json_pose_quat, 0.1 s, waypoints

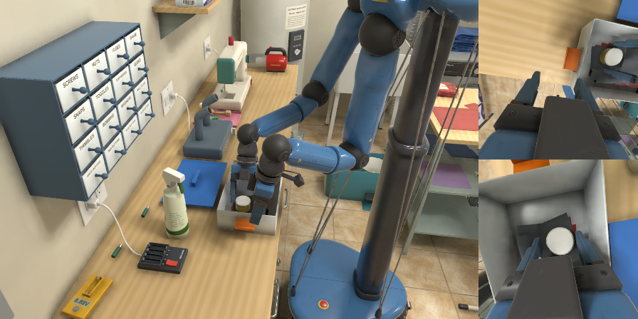R 430 258 50, -1 42 -91, 100 2 0, 67. L 366 423 152, 21 -1 -98, -1 -100 1, 70. Base. Camera 273 1251 884, 14 -82 -55, -99 -17 0
{"right": {"position": [0.430, 0.258, 0.050], "rotation": [0.155, -0.685, -0.696, -0.151], "gripper": 0.067}, "left": {"position": [0.366, 0.423, 0.152], "rotation": [0.005, 0.995, -0.006, 0.104], "gripper": 0.070}, "base": [0.000, 0.000, 0.000]}

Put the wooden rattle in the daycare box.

{"right": {"position": [0.429, 0.257, 0.066], "rotation": [0.153, -0.687, -0.693, -0.152]}, "left": {"position": [0.365, 0.423, 0.151]}}
